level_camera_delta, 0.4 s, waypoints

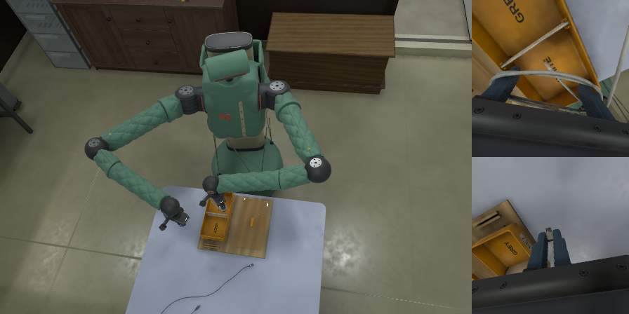R -472 1760 683, 0 100 0, -92 0 39, 11. L -294 1810 810, 1 100 0, -57 1 82, 93. Base. Camera 1889, -10 85 51, 99 11 0

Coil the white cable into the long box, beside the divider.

R498528510500500500490 L499528509500501501502 B500500500
